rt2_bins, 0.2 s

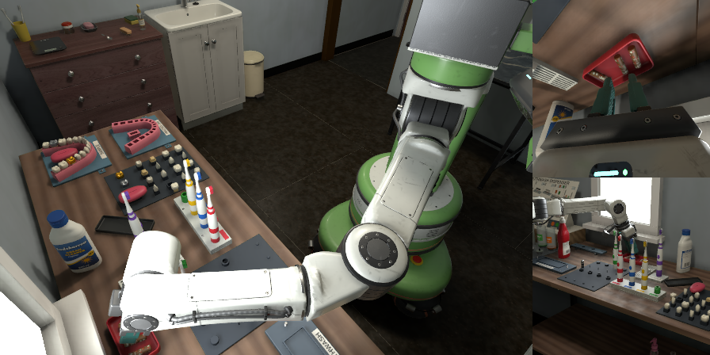R 940 -325 56, 28 -28 -92, 71 71 0, 26. Camera 1027 38 711, -61 -39 -68, -55 84 1

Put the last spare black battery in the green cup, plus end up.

0 128 128 128 128 128 128 186
